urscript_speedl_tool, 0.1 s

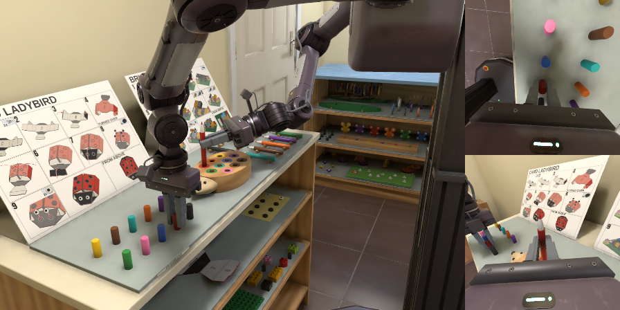R -86 347 983, -94 23 -26, -27 0 96, 13. L -135 435 743, 0 100 0, -87 0 49, 15. Base. Camera 468, -1 36 93, 100 3 0

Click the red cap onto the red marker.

speedl(in_tool([0.000, 0.000, 0.000, 0.00, 0.00, 0.00]), a=5) # right
rq_move(254) # right
speedl(in_tool([0.000, 0.000, 0.000, 0.00, 0.00, 0.00]), a=5) # left
rq_move(255) # left
set_base([0.000, 0.000, 0.00])
